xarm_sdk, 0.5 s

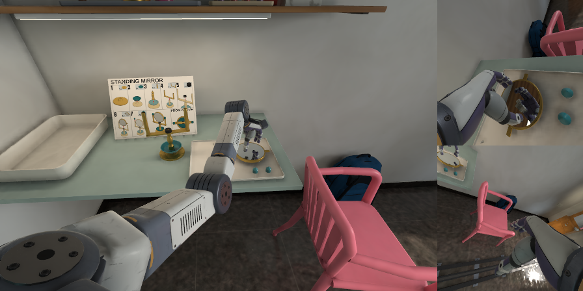R 419 -269 304, 0 0 -100, 99 17 0, 96, tips 15 -12 123, 21 106 124, 4 106 125, -13 107 122, -28 104 102. L 765 342 69, 0 0 -100, -100 9 0, 76, tips 15 -1 124, 24 -92 125, 6 -92 125, -10 -40 66, -21 -40 59. Base. Head 36 36. Camera 121 52 568, 65 47 -59, 59 -81 0
right.set_servo_cartesian([419.0, -268.9, 304.1, 179.9, 0.0, 99.8])
right.set_gripper_position(850)
right.move_thumb(14.9, -12.1, 123.1)
right.move_index(21.1, 105.7, 124.2)
right.move_middle(4.0, 106.3, 125.3)
right.move_ring(-12.5, 106.7, 121.6)
right.move_little(-28.1, 104.4, 102.2)
left.set_servo_cartesian([765.5, 341.6, 69.0, 179.9, -0.1, -94.9])
left.set_gripper_position(669)
left.move_thumb(15.2, -1.5, 124.3)
left.move_index(23.6, -91.9, 125.3)
left.move_middle(6.3, -92.2, 125.3)
left.move_ring(-9.5, -40.0, 65.9)
left.move_little(-21.1, -39.6, 59.2)
base.move(0.0, 0.0, 0.0)
head.move(36.0, 36.2)

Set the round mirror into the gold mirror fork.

right.set_servo_cartesian([418.8, -269.1, 304.1, 179.8, 0.0, 99.8])
right.move_thumb(14.9, -12.0, 123.1)
right.move_index(21.1, 105.6, 124.3)
right.move_ring(-12.6, 106.7, 121.6)
left.set_servo_cartesian([765.3, 341.8, 69.1, 180.1, 0.0, -95.0])
left.set_gripper_position(850)
left.move_thumb(15.2, 15.2, 120.8)
left.move_index(23.1, -109.6, 118.8)
left.move_middle(5.8, -103.2, 122.3)
left.move_ring(-11.0, -44.5, 83.4)
left.move_little(-21.1, -39.1, 68.2)
base.move(0.1, -0.2, 0.0)
head.move(35.9, 36.2)
